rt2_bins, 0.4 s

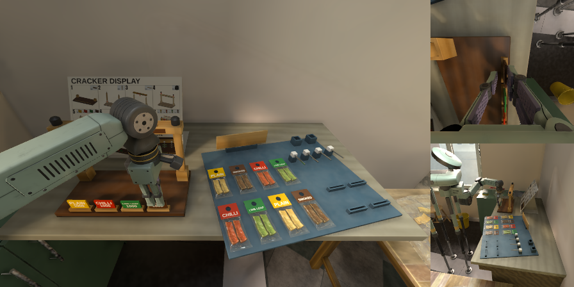R 601 11 75, 0 0 -100, -94 35 0, 19. Base. Head -20 36. Camera 238 -30 493, 76 -28 -59, -34 -94 0

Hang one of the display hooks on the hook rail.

0 130 127 128 128 128 128 215 128 128 128 128 128
